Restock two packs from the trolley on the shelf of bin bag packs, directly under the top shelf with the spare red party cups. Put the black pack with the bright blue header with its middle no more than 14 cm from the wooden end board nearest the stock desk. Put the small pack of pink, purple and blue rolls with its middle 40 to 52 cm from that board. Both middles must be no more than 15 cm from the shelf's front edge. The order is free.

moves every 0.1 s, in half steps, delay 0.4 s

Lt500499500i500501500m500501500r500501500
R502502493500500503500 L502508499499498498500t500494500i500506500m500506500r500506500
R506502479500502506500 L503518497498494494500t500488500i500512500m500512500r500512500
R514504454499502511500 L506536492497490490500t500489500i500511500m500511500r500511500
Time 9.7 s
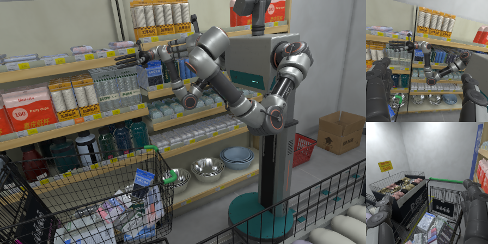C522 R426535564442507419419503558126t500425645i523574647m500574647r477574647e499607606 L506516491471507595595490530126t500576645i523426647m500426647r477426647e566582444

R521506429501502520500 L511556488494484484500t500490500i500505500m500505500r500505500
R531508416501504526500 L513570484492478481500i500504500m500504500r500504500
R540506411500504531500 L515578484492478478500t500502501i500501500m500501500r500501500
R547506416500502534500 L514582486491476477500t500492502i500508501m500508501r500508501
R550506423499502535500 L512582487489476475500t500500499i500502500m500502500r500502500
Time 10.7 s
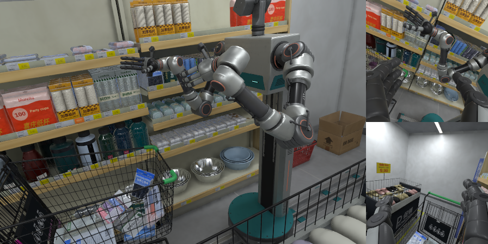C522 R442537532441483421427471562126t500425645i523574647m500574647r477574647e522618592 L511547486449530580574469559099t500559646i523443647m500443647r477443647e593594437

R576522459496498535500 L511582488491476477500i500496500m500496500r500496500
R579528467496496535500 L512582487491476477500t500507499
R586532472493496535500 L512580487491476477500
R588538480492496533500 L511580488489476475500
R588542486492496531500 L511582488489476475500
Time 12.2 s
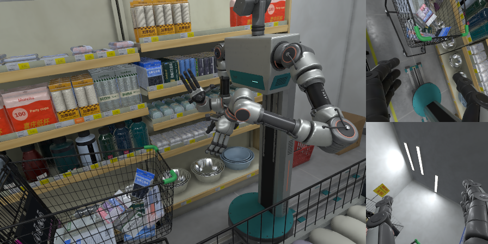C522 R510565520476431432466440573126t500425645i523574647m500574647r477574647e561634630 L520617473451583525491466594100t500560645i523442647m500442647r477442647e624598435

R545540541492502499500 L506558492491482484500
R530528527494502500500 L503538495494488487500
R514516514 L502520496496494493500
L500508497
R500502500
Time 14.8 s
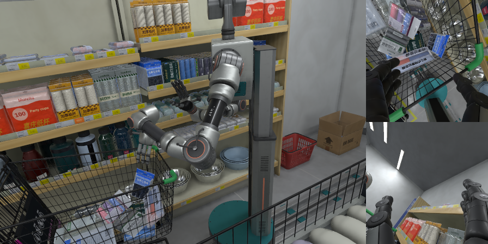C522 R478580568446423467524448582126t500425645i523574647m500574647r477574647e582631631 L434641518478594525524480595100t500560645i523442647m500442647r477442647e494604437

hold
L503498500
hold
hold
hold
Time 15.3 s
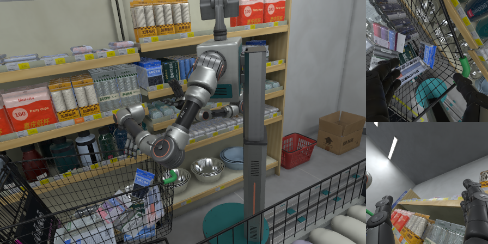C522 R473580573443423473532448579126t500425645i523574647m500574647r477574647e583631626 L425641528481594527533480592100t500560645i523442647m500442647r477442647e477604442

hold
hold
hold
L501512504
L501526510
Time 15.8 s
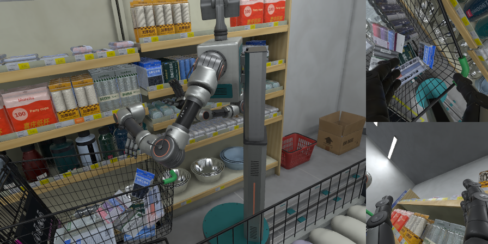C522 R474580573443423473532448579126t500425645i523574647m500574647r477574647e583631626 L425641528480594527533480592100t500560645i523442647m500442647r477442647e477604442

L499546517
L499566524
L502580530
L502584530
L501584526e520532533
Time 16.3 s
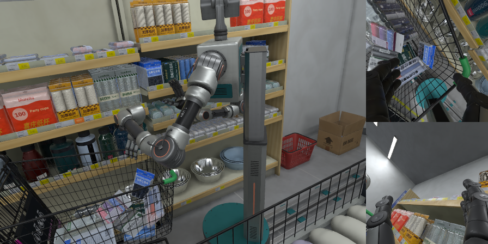C522 R474580573443423473532448579126t500425645i523574647m500574647r477574647e583631626 L426645530480594527533480592100t500560645i523442647m500442647r477442647e478606444

L501578520
L502566512
L500554506
L500538503
L501522502
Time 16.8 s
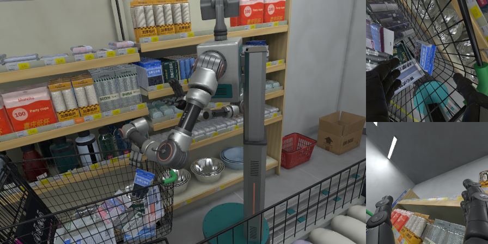C522 R474580573443423473532448580126t500425645i523574647m500574647r477574647e583631626 L426669538481594527533480592100t500560645i523442647m500442647r477442647e482614452

L500510500
hold
hold
L502506506t500496500i500502500m500502500r500502500
L502516514497500500500t500490500i500508500m500508500r500508500
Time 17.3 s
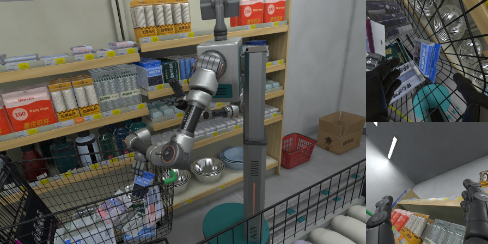C522 R474580573443423473532448579126t500425645i523574647m500574647r477574647e583631626 L426678538481594527533480592100t500560645i523442647m500442647r477442647e484616454

L500528518t500488500i500511500m500511500r500511500
L498538523497500500500i500511500m500511500r500511500
L495544522t500494500i500511500m500511500r500511500
L494540518t500496500i500512500m500512500r500512500
L496530514498498501500t500495500i500512500m500512500r500512500
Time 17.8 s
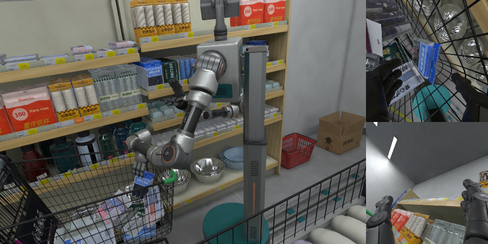C522 R474580573443423473532448579126t500425645i523574647m500574647r477574647e583631626 L426682541481595526533481592086t500552645i523448647m500448647r477448647e484617457

L499522511t500493500i500512500m500512500r500512500
L498522507500500500500t500492500i500512500m500512500r500512500
L494524502t500491500i500511500m500511500r500511500e504508515
L492524499t500489500i500506500m500506500r500506500
L493526498499500498500t500488500i500504500m500504500r500504500
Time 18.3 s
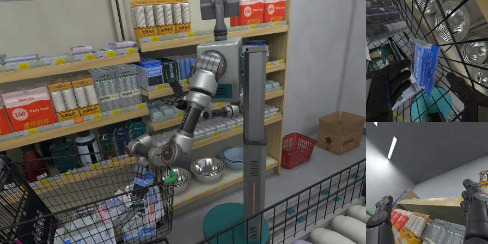C522 R474580573443423473532448580126t500425645i523574647m500574647r477574647e583631626 L425692546481595525533483593058t500543645i523467647m500467647r477467647e483620464

L492524496t500488500
L492524496499498498500t500494498i500505499m500505499r500505499
L493524498500498497500t500498500i500501500m500501500r500501500
L490524498500500497500t500496499i500502499m500502499r500502499
L488522495497498497500t500488497i500505499m500505499r500505499
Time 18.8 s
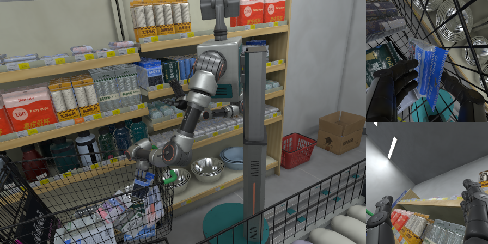C522 R474580573443423473532448579126t500425645i523574647m500574647r477574647e583631626 L422699545482595524532483593035t500529645i523476647m500476647r477476647e483621468

L488522495497498497500t500498500i500499500m500499500r500499500
L488522495499498496500t500500501
L486522493499498496500t500503502i500496501
L485522492499498496500
L486522493498498494500
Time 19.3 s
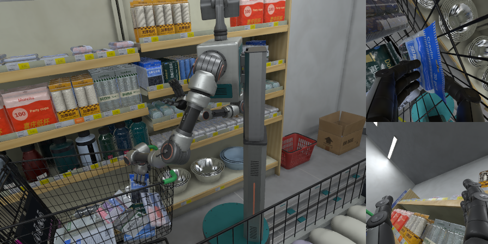C522 R474580573443423473532448579126t500425645i523574647m500574647r477574647e583631626 L420706545485596523530483594026t500523644i523479646m500480646r477480646e481621472

L488518495498498494500
L490516495498498494500
Lt500499499
L498502501i500501500
hold
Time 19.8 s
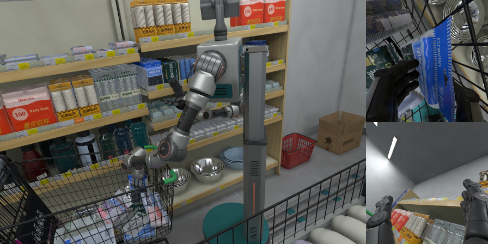C522 R474580573443423473532448580126t500425645i523574647m500574647r477574647e583631626 L416712543490597521528482594031t500526646i523476647m500477646r477478646e477621477

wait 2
Lt500495500i500506500m500504500r500504500
hold
Lt500495500i500506500m500504500r500504500
Lt500494500i500506499m500505500r500504500
Li500507499m500505500r500504500
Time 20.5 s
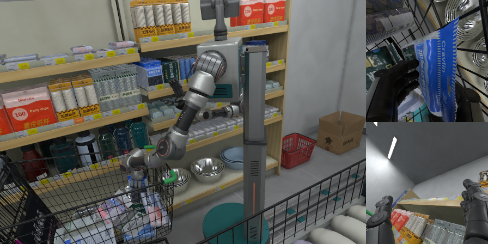C522 R474580573443423473532448579126t500425645i523574647m500574647r477574647e583631626 L416712543490597521527483595029t500525645i523477647m500478646r477478646e476620479

Lt500494499i500507499m500505500r500505500
Lt500499499m500506499r500505500
Li500506500m500507499r500505500
Li500506499r500506499
Li500507499m500506499r500506499
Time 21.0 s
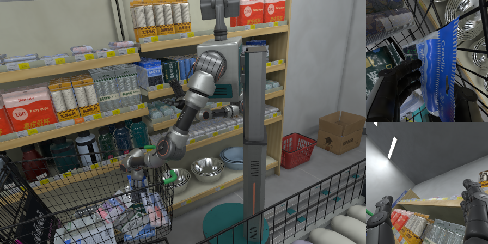C522 R474580573443423473532448579126t500425645i523574647m500574647r477574647e583631626 L416712543490597521527483595021t500521646i523484647m500482647r477484647e476620479

Lt500498499i500507499m500506499r500506499
Li500507499m500506499
Li500507499m500506500r500506500
Lt500497499i500507499m500506500r500506500
Lt500497499i500508499m500507499r500506499
Lt500497499i500508499m500508499r500508499
Lt500497499m500508499r500508499
Lt500497499i500506498m500508499
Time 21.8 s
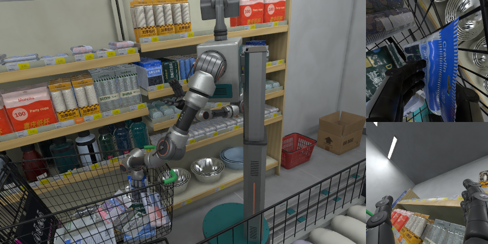C522 R474580573443423473532448579126t500425645i523574647m500574647r477574647e583631626 L416713542490597521527483595019t500526646i523491648m500489648r477490648e476620479

Lt500486496i500509496m500508496r500507496
Lt500474490i500515493m500513493r500512493
Lt500466485i500518490m500516490r500515491
Lt500471486m500515492
Lt500475488i500515492r500511494
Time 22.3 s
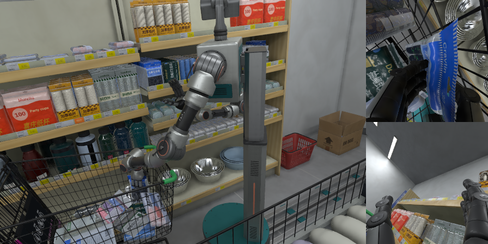C522 R474580573443423473532448579126t500425645i523574647m500574647r477574647e583631626 L416712543490597521527483595015t500528646i523495648m500495648r477496648e476620479

Lm500516492
L500496500
L500492500r500508496
L500484500
L502476499m500517491r500508496
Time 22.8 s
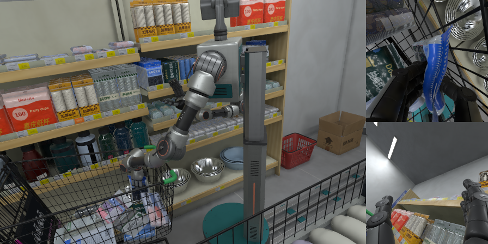C522 R474580573443423473532448579126t500425645i523574647m500574647r477574647e583631626 L416712543490597521527483595003t500516643i523502645m500496647r477504643e476620479

L500470497502502499500
L500466497
L502464499m500518491e504498483
L500462497
L500462497
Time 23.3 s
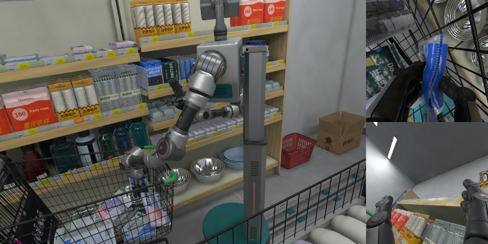C522 R474580573443423473532448579126t500425645i523574647m500574647r477574647e583631626 L416707542491597521527482595003t500516643i523502645m500496647r477505643e476620475

L502460496500502500500t500477489
L501452492
L498438486r500508496
L497426481
L498418476e495482463
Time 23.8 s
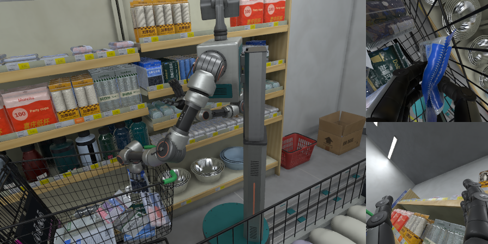C522 R474580573443423473532448579126t500425645i523574647m500574647r477574647e583631626 L416698542491597521528482594002t500516643i523502645m500495647r477505643e476618470

L497412471
L497410471m500519490
L496410474
L496412474
L497412471e487474472
